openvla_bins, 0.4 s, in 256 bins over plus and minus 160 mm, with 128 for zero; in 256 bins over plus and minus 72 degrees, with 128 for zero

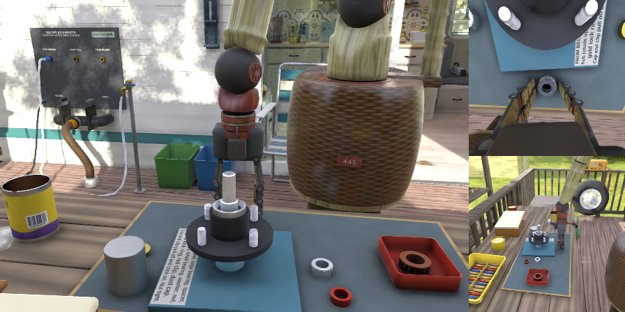R 9 111 756, 1 94 34, -100 -2 8, 56. Camera 400, -1 -94 -34

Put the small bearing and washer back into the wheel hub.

128 129 129 128 128 128 64
